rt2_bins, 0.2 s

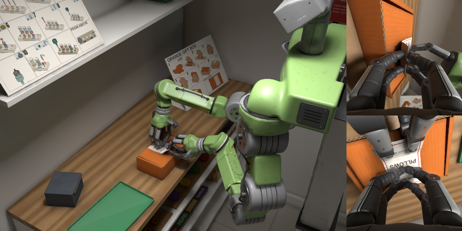R 569 -70 949, 2 18 -98, 25 95 18, 0, tips 18 -4 146, 18 8 147, -18 6 147, -18 -6 146. L 502 -60 958, 90 -3 -44, 44 -2 90, 0, tips 18 8 147, 18 -5 147, -18 -6 146, -18 6 147. Base. Camera -95 1002 1961, 40 -72 -57, -87 -48 0

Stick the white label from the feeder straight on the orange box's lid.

0 128 128 127 128 128 128 255 128 146 116 128 104 109 128 105 109 128 152 110 128 128 128 128 128 128 255 128 128 128 128 128 128 128 128 128 128 128 128 128 128 128
